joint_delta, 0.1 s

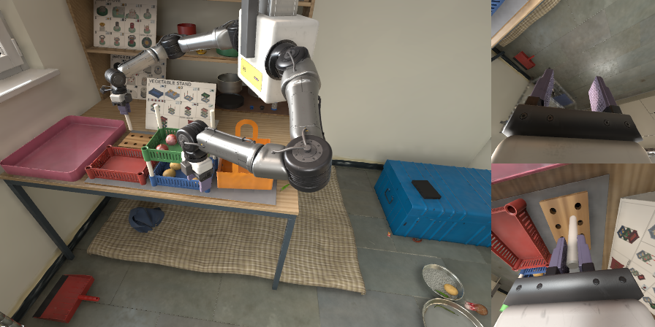R joints 72 46 -90 66 83 -72 -129, 610 -397 198, 0 0 -100, -49 -87 0, 17. L joints 57 66 -74 124 71 -85 -103, 395 310 258, 0 0 -100, -34 94 0, 61. Torso joints 464. Base. Camera 496 896 813, -32 -70 -63, -92 38 4

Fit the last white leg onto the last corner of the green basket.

R531500495583494465581492 B500500500
